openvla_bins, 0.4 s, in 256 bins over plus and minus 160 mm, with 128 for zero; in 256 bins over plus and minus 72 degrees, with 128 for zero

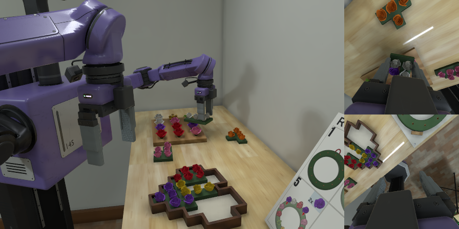R -110 59 489, 5 95 30, -40 30 -87, 94. L 142 1 1107, 5 95 31, -58 28 -77, 59. Base. Camera 1208, -5 -95 -30

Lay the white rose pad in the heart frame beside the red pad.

128 128 128 128 128 128 255 122 157 38 127 101 119 148 128 128 128
